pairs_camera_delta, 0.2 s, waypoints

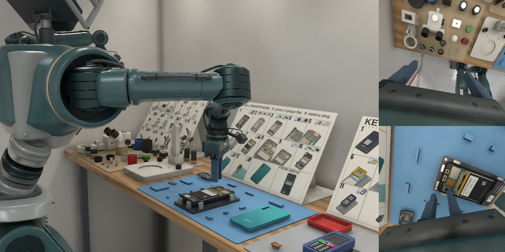R 85 159 1189, -1 99 16, -37 15 -92, 25. L -358 -145 1549, -1 99 17, 60 14 -79, 110. Base. Camera 415, 1 -99 -17

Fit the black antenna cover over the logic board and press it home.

R: position x=+8 y=-1 z=+14 rotation rx=+0.1 ry=-20.0 rz=-3.4 grip=+11 | L: position x=+0 y=+0 z=+0 | base forward=+0 left=+0 turn_left=+0.0
